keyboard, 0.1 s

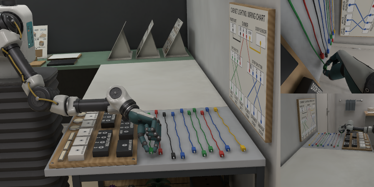R 5 511 1240, 0 68 -74, 100 -1 -1, 0, tips 14 37 125, 18 59 127, 6 44 69, -9 40 60, -21 39 55. Base. Camera 1363, -1 25 97, 100 6 0

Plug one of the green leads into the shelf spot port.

> a5 r21 w11 i3 e1 l1 thumb 0 -2 1 index -1 2 1 middle 0 0 -1 little 0 1 -1
